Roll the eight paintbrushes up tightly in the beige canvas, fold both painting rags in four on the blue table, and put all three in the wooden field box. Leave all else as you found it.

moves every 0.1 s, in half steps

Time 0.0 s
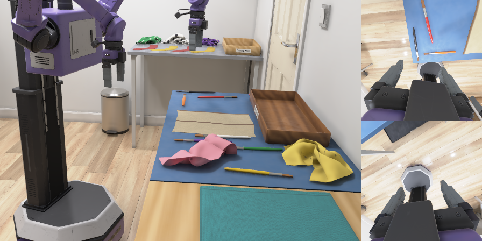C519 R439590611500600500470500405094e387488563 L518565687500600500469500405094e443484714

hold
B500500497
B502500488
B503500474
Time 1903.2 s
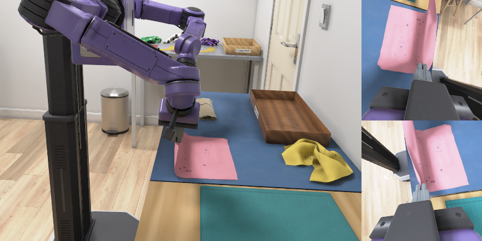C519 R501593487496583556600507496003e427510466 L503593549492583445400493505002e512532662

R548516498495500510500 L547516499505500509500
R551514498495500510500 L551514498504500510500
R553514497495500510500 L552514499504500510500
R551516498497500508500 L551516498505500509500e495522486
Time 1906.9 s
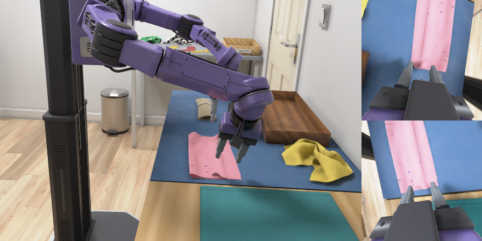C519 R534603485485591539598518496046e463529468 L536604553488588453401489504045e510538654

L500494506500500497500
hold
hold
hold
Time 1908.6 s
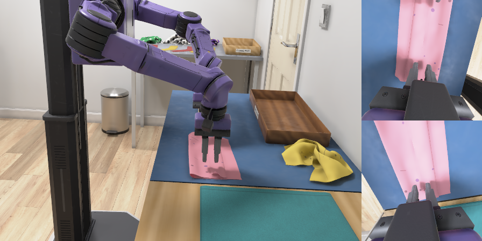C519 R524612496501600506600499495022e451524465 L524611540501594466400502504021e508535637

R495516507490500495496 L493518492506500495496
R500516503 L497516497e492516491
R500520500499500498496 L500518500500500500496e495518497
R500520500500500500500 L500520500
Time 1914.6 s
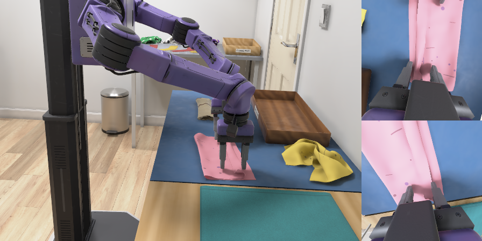C519 R540616494503600500600497495048e464531469 L540614540502593462400504505048e505540634

R500500500500500500496 L500500500500500500496
L500500500500500500496
R500500500500500500496 L500500500500500500496
L500500500500500500496
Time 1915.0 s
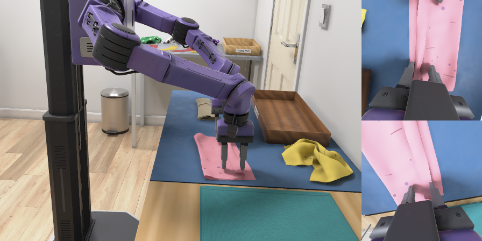C519 R540616494503600500600497496040e464531469 L540615540502593462400504505040e505540634

R500500500500500500496 L500500500500500500496
L500500500500500500496
R498500501500500500496 L498500501500500500496
L498500501500500500496
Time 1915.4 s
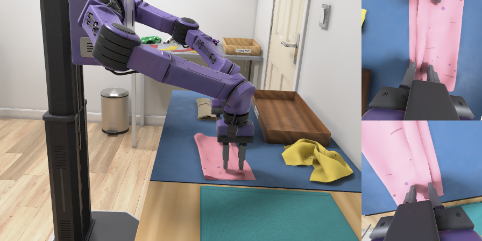C519 R540616494503600500600497496032e464531469 L540615540502593462400504505032e505540634

R498500501500500500496 L500500500500500500496
R500502500 L501502502
R500506500 L500506500
R500510500 L500510500
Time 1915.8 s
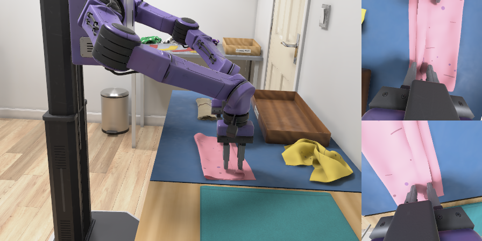C519 R540616494503600500600497496028e464531469 L540615540502593462400504505028e505540634

R500512500 L500512500
R500512500 L500512500
R501510502500500500507 L500512500500500500507
R504508502 L503508500
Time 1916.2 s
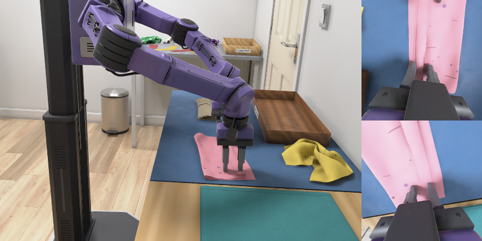C519 R540618494503600500600497496035e465532469 L540617540502593463400504505035e504541633

R506504500498500501508 L506504500498500501507
R510504499 L510502499
R510504499501500502507 L513504499501500502507
R513504499501500502500 L513502499501500502500
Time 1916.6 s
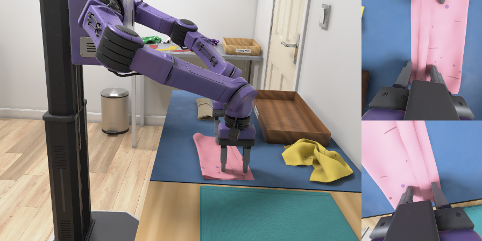C519 R541618494502600500600498496050e466532470 L541617540501592462400503505049e504542632

R511504498500500500507 L513502499501500502507
R511504498 L513502499
R511504498500500500507 L513502499500500500507
R513504499 L513502499
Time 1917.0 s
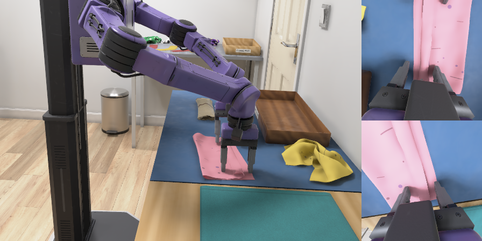C519 R543618494502600500600498496064e468533470 L543617540500593462400502505064e503542630

R513504499500500500507 L513502499500500500507
R513504499 L513502499
R510504499500500500507 L513502499500500500508
R511504498 L511502498
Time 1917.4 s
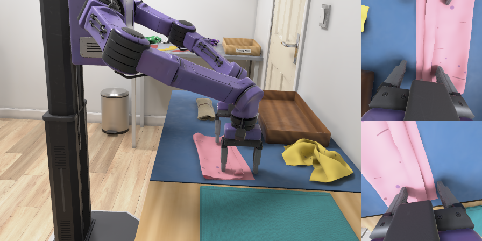C519 R545618494501600500600499496079e469533471 L544617540500593462400501505079e502542628

R510504499 L510502499
R510504499
L506502500
hold
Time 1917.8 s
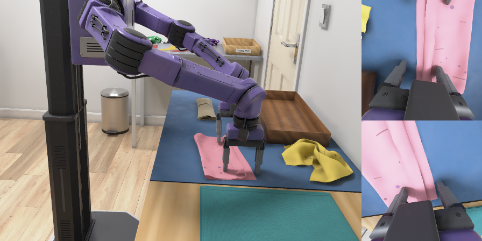C519 R546618494501600500600499496079e470534472 L546617540500593462400501505079e501542627

hold
L502502499
hold
R502500499500500497496 L502498499502500499496
R500492497502500496500 L501492502500500497500
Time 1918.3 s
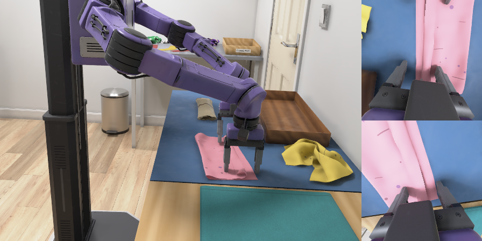C519 R546618494501600500600499496075e470534472 L546617540500593463400501505075e501542627

R498484491503500492496 L500484506500500494496
R495476486506500489500 L496478514501500492500e524488540
R493472480507500486496e459488483 L494476524502500490496
R492474475508500485500e456486483 L491478529502500490500
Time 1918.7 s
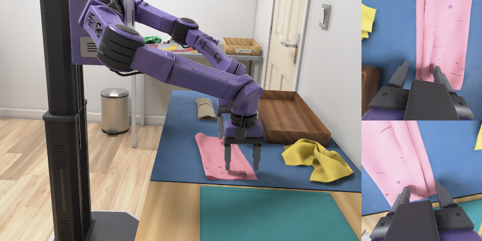C519 R546615492506600503600494496067e466532469 L545614542503593463400506505067e505540633

R489480472508498485496 L492482533502500490496
R492486473509498486500 L491488535502500490500
R493490477508500488496 L492492531502500493496
R495494486506500489500 L491496523502500493500
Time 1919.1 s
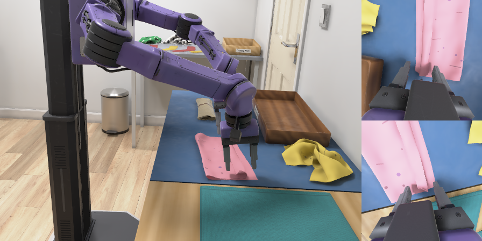C519 R544612487515598508599485496059e459529467 L544612548509593464401512505059e508536641

R498496494505500493496 L496496514502500493496
L497498505502500496500
R500500500502500499495 L500500503502500499495
R500500500 L500500500
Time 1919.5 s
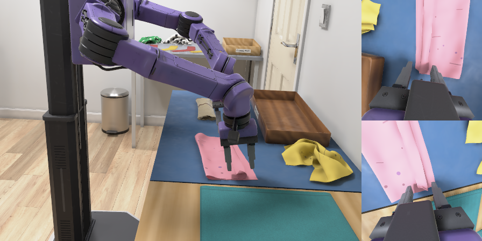C519 R544612487517598510598483496050e457528466 L543611549512593465401514505050e509535643

hold
hold
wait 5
R500500500497500503500 L498500501501500502497
R502502499494500505495 L498502504503500503500
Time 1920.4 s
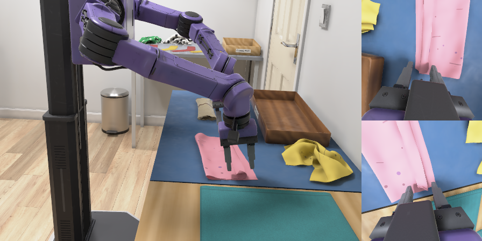C519 R544612487517598509599484496050e457528466 L543611549511593466401514505047e509535643

R504508499492500509500 L495508507504500507496
R506514500491500511497 L494514511505498509500
R507520499491502514500 L492520512505498509495
R507522499491502514500 L491522514507500508500
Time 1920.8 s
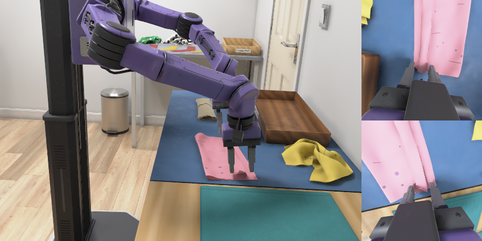C519 R545615486510599504599490496042e461530468 L542614550507595468400509504038e509536642

R504524499492502512500 L492522509505500506497
R503522500492500509500 L495520507504500507500
R502514499494500505500
R502506499497500503497
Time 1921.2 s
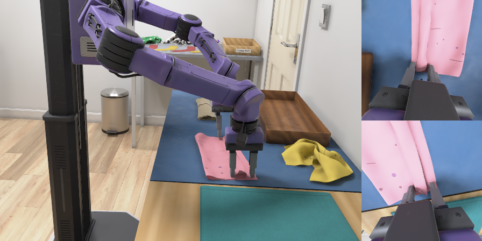C519 R545618486505600500600495496042e466532470 L541617551503595470400505505035e508538641

R500500500
L498500501
hold
hold
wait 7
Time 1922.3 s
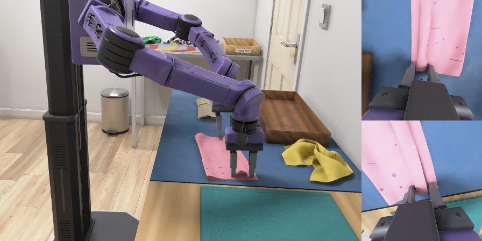C519 R545618486505600500600495496039e466533470 L541617552503595470400505504035e508538641

R503500500500500500496 L503500500500500500496
hold
R506500500500500500496 L504500499500500500496
R506500500 L504500499
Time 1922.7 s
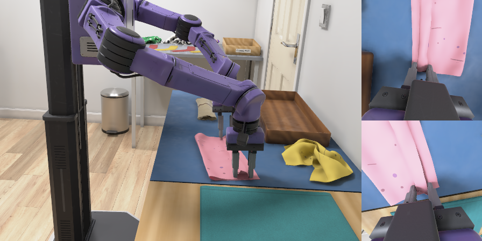C519 R546618486505600500600495496031e466533470 L542617552503595470400505505027e508538641

R507500499500500500496 L506500500500500500496
R507500499 L506500500
R506500500500500500496 L506500500500500500496
R506498500 L504498499
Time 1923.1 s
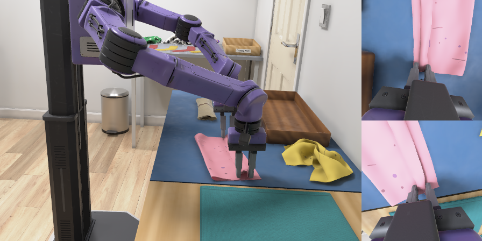C519 R547618486505600500600495496023e467533470 L543617552503595470400505504019e508538640

R506498500500500500496 L504498499500500500496
R506498500 L504496499
R506498500500500500496 L506498500500500500496
R506498500 L504498502e500504500
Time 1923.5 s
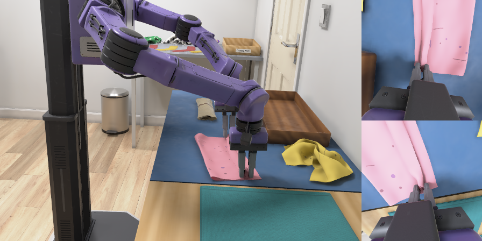C519 R548618486505600500600495496015e468533471 L544616551503595470400505505011e508538640

R506498500499500498496 L503498500500500500497e498506501
hold
R500498500500500500497 L501500502502500499497
hold
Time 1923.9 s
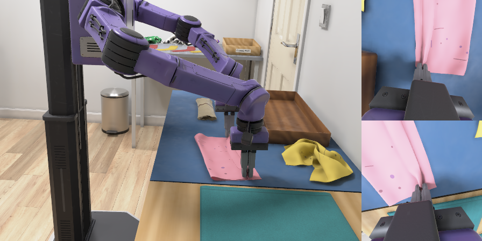C519 R549617486505600500600495496006e468534471 L544616552503596471400505505002e508539640

R500500500500500500497
R500500500
hold
L500500500500500500505
hold
R502498499500500500505 L500496500
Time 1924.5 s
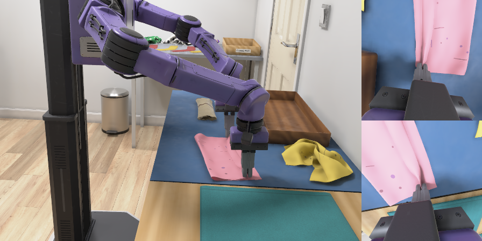C519 R549617486505600500600495496003e468533471 L544616552504596471400505505002e508538640

R503492500 L502490499
R506486500 L504486499
R506482500 L506484500
R506484500 L506486500
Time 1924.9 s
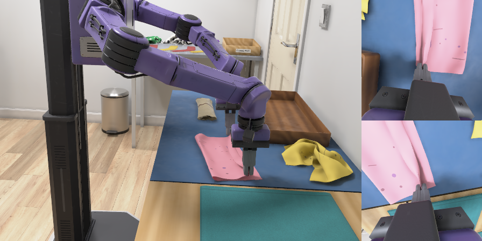C519 R549615486505600500600495496003e469533471 L545614551504596471400505505002e508537640

R503490500 L503490500
hold
L500498500
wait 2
R500500500500500503500 L501500502497498503500
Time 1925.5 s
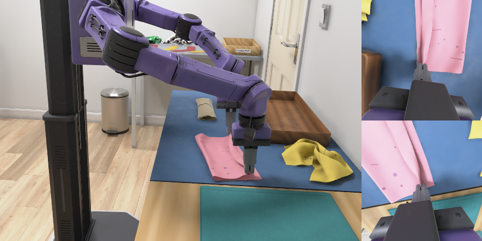C519 R550614486505600500600495496003e469533471 L545613551504596471400505505002e508537640

R500500500501500507500 L501500502497494505500
R500500500503500513500 L501500502496488514500
R502500499506502519500 L501502502494484521500
R502500499507502523500 L500502503491480526500
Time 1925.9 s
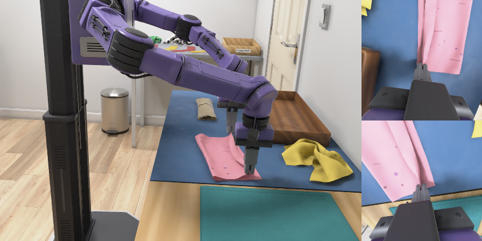C519 R550615486499600502600501495003e471533472 L545613552499595469400499499002e508538640

R503500497508502525500 L500502503491478529500
R502502499507502526500 L503502503491476529500
R502500499507502526500 L503502503491476529500
R502500499507500526500 L501502502491476529500
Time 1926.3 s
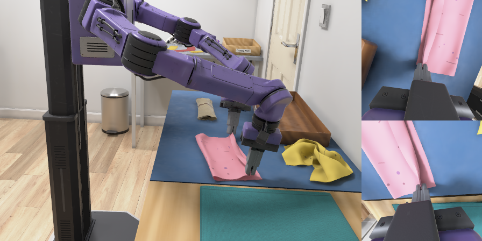C519 R550615485484599506599516494003e479535477 L545614552488592463403482486002e507540640

R503500497507500526500 L501500502491476529500
R503500497507500526500 L501500502492476531500
R502502496507502526500 L501502502492476531500
R500502497507502526500 L503502503492476531500
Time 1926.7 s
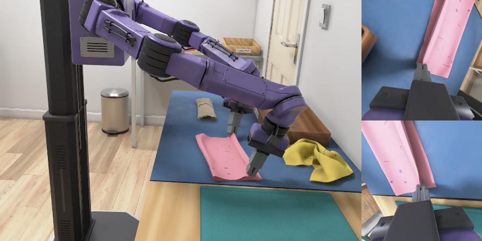C519 R550615485467594511594533495003e487537484 L546614552477586455412462473002e506543638

R502500499507502526500 L501502504491476529500
R503500497505502524500 L501502504491478529500
R503500497506500522500 L501502504491480526500
R502500499503500516500 L500502503494484521500
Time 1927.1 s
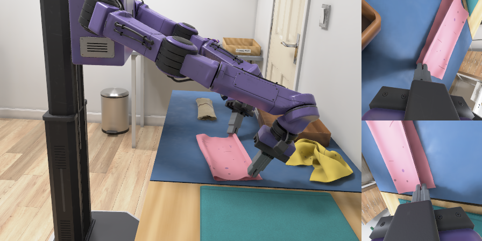C519 R551615485455588515589546496003e498540496 L546614553469579447423447465002e504545636

R497498500502500511500e560512612 L501500502496488514500
L501500502
R493500501
hold
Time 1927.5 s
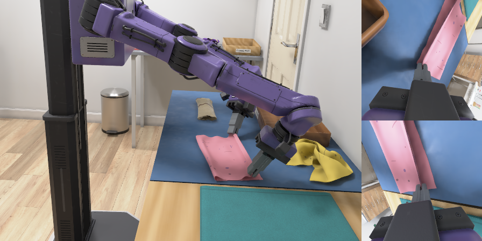C519 R551615485452586516587549496003e505542510 L546614553468577445427443463002e503546635

hold
hold
hold
R502500499500500497510e484502461 L500498503502502499510
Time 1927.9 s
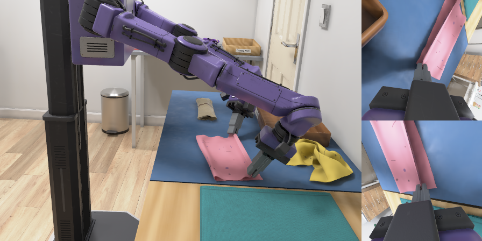C519 R551615485452586516587550496003e505542511 L546615553468577445427443463002e503546635

R502500499500500494500e460498421 L501498502502504496511
R502498499499500490500e447496403 L503498500505508490500
R498500501499500487508 L503498497507514483508
R504500505499500480500 L507498499507520478500
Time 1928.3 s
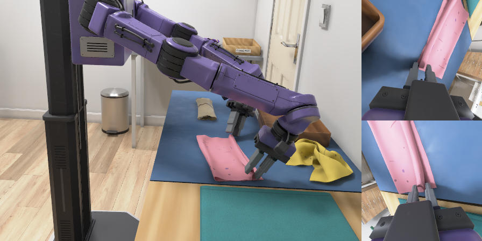C519 R551615484456589515589545496021e498541498 L547614553470580449422449465021e503545635

R511498504497500476500 L511498501509524474500
R515498502497500476500 L515498502506522473500
R515498502499500480500 L516500500506518476500
R516500500498500483500 L516500500503516479500e500498494
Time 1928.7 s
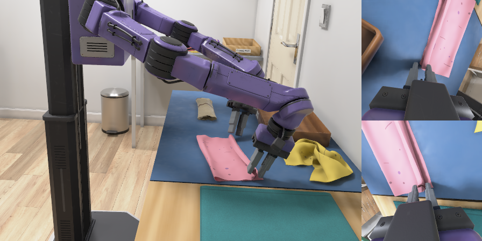C519 R553615485468594513595532496021e491540488 L549614553476586455411462474021e504543633

R516500500497500484504 L516500500503516479504e500500494
R517498501496500480500 L517500501503518476500
R517494501495498476507 L515494502503522473500
R515482505495498476500 L514482507502522472500
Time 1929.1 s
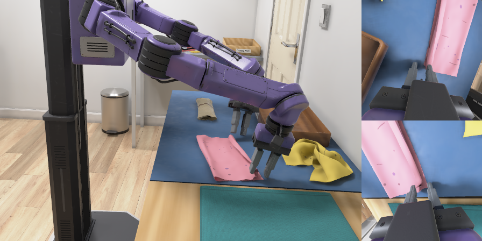C519 R556615485480597511598521496030e487538484 L552614553484590459404475484025e504542633

R511470509494498478504 L508468512502522472505
R507458515496500480500 L504456517502520475500
R504454517494500481503 L504450523503518476500
R502456517495498486500 L501454526501514483500
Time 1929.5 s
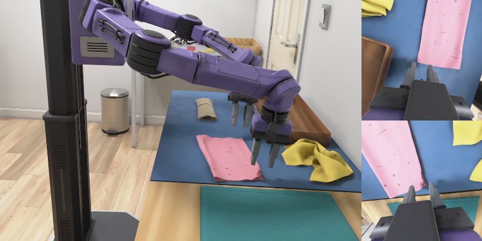C519 R558608487492599508600509496037e481535478 L553607556493592462401490495030e508537642

R499462514496494490500 L498460525501510489503
R498468515496492493500 L497466527500508494500e511484546
R496470514496490495505 L495468528500506494500e511486543
R493472517497490497500 L492468531
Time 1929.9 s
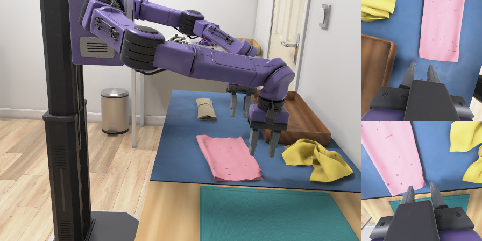C519 R557602490496600505600504500042e478532475 L552601560496593462400495499033e511534650

R490474516497492497500 L488470532500504497503
R488474516497492497500 L485472534500504497500
R486476517496492495504 L482474537500504497500
R482478516497490497500 L479476540500504497500
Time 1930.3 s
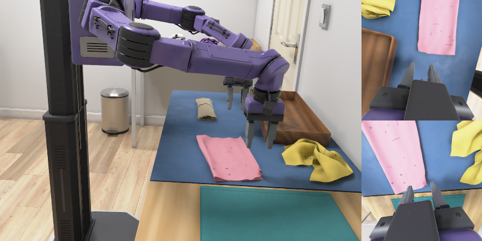C519 R555598492498600503600502505046e476530474 L550596566497593462400498501036e512530658

R480480517497490497500 L477478541500504497503
R479482518496490498500 L477480541e499488551
R478484517496492498504 L476482539500504497500e496494551
R479488516497494497500e482500492 L478486535e495494546
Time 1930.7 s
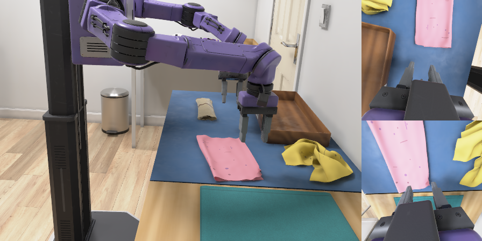C519 R552595495499600501599500511050e472529472 L546593573498593462400499503039e512527668

R482490513497494497500 L479490531
R487494509 L486494523500502500500
R491496505 L490496516500502500500
hold
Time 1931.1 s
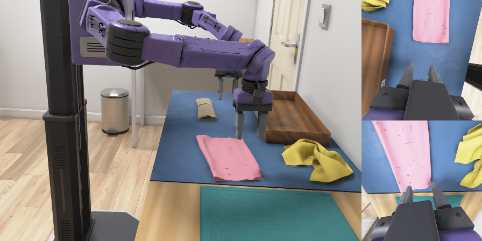C519 R549594496501600500599499513050e470529471 L543592577498593462400500504039e511526673

hold
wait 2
R500500503500502500500 L498498504
R500500506500506500500 L496498511
R499500511500512500500 L494496521497500500500
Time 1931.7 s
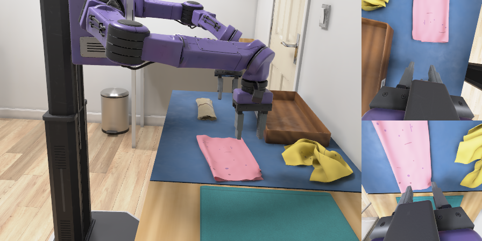C519 R549594497501600500599499512050e470529471 L543591577498593462400500505039e511526674

R499500517500520500500 L494496529494500500500
R498500525500528500500 L493494535493500501500
R496502535500534500500 L492494536493500501500
R496504544499540498500 L492494536493500501500e486508544
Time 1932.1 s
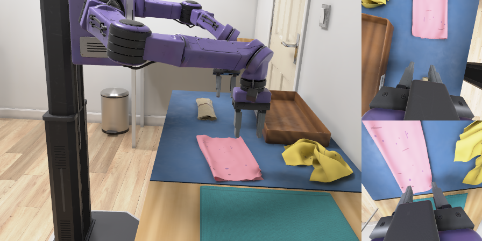C519 R549594501501600500600499497050e471528471 L542591583498591459400500504039e510526681

R492506549499542498500 L492496536
R489508555500544500500 L490496538494500500500
R487508559500544500500 L490496538494500500500
R486510563502544499500 L492496536493500501500
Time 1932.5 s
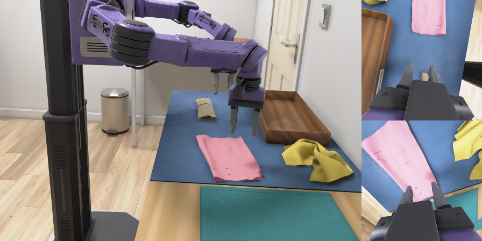C519 R548595508501600499597499475050e473529472 L541590588499590457400501504039e507527689

R486512566502544499500e516512510 L493496535
R484514567500544500500 L492496528496500501500
R483514568500544500500 L494496521
R484514567500544500500
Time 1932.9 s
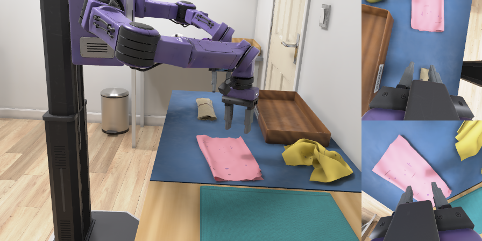C519 R545598520501600499586498448050e476530474 L539589594498588453400500504039e504527694

R484516567500544500500
R483518565500544500500
R481520564500544500500e523514517
R482522561499544498500e520518517
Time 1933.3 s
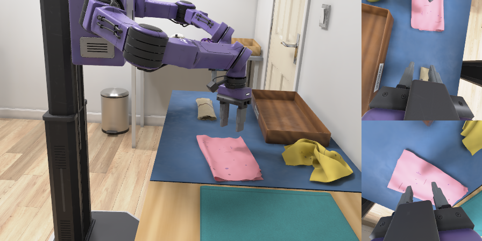C519 R542601532501600498569498428050e480532477 L539589595498588453400500504039e504527695

R482522558499544498500
R485522556500544497500
R485522550502544499500
R488524545502544499500
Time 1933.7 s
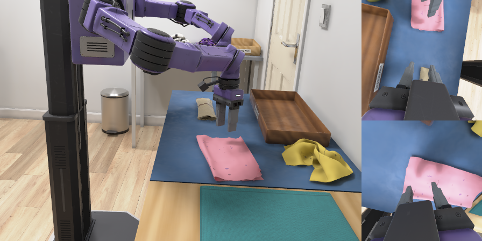C519 R539604540502600497551497414050e484534480 L539589595498588453400500504039e504527695

R489524539500544500500
R492524531500542500500
R493524525500540500500
R495522515500534500500e508512509
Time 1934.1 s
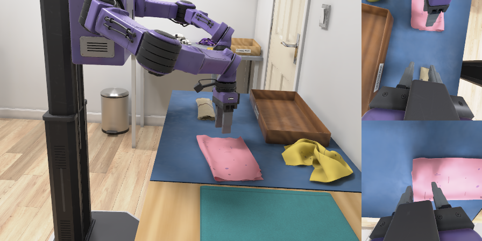C519 R537608546501600497528497404050e487535483 L539589595498588453400500504039e504527695

R495518510500528500500e502514506
R498512504500518500500
hold
hold
